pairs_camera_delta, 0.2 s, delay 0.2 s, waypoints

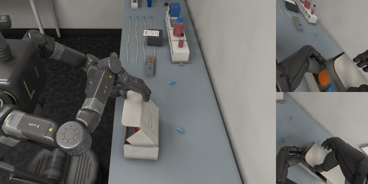R -11 19 1050, -2 69 72, 99 -6 8, 76, tips 15 1 125, 21 92 125, 4 92 126, -12 92 122, -28 94 108. L -10 44 1159, 77 64 0, -42 50 -76, 1, tips 15 -35 124, 21 -51 126, 4 -53 125, -12 -51 121, -27 -49 109. Base. Camera 1018, 0 -69 -72

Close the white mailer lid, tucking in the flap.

R: position x=+20 y=+42 z=+29 rotation rx=+1.0 ry=-7.6 rz=+7.4 grip=-11 thumb thumb_x=+0 thumb_y=+3 thumb_z=+0 index index_x=+0 index_y=+0 index_z=+0 middle middle_x=+0 middle_y=+0 middle_z=+0 ring ring_x=+0 ring_y=-2 ring_z=+0 little little_x=+0 little_y=-2 little_z=+1 | L: position x=+0 y=-1 z=-1 rotation rx=-0.1 ry=+0.1 rz=+0.2 grip=-1 thumb thumb_x=+2 thumb_y=-9 thumb_z=-3 index index_x=-1 index_y=+4 index_z=-1 middle middle_x=+0 middle_y=+1 middle_z=-1 ring ring_x=+0 ring_y=+1 ring_z=+0 little little_x=-1 little_y=-1 little_z=+0 | base forward=+0 left=-1 turn_left=+0.0
